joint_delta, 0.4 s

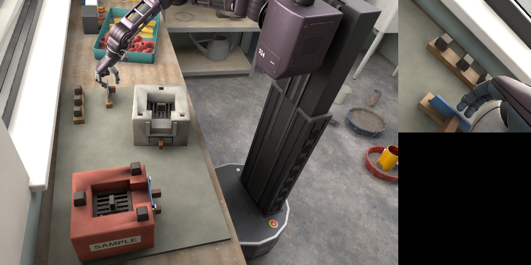R joints 89 48 -118 73 -100 43 -136, 576 -312 92, -22 4 -97, 96 -16 -23, 33, tips 13 16 104, 20 62 106, 5 62 105, -9 34 55, -18 32 50. Torso joints 732. Base. Camera 732 681 815, -36 -62 -70, -91 41 11

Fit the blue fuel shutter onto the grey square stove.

R467485499474490473504480t500503500i500497500m501498500r500500499l500500500
